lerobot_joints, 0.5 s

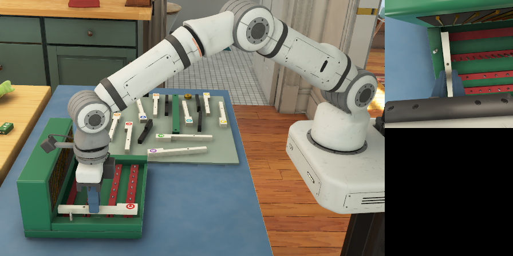R joints -19 55 63 0 61 25, 716 232 950, 0 0 -100, -10 -99 0, 11. Torso joints 551. Camera 647 1046 1571, -15 -87 -47, -99 14 5
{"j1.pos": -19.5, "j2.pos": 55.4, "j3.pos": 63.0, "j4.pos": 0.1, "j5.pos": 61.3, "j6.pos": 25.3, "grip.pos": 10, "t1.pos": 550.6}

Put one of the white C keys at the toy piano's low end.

{"j1.pos": -19.5, "j2.pos": 56.1, "j3.pos": 63.3, "j4.pos": 0.1, "j5.pos": 60.4, "j6.pos": 25.3, "grip.pos": 0, "t1.pos": 550.6}
